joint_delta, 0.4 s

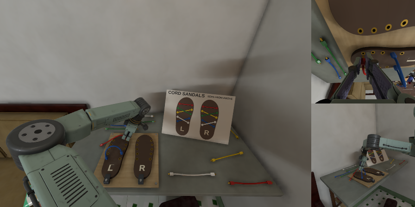R joints -64 106 101 106 97 91 51, 708 211 68, 1 42 -91, -100 3 0, 12. Torso joints 618. Base. Camera 245 6 609, 84 6 -54, 7 -100 0

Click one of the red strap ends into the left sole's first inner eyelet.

R500493508504512491492488 B500500500
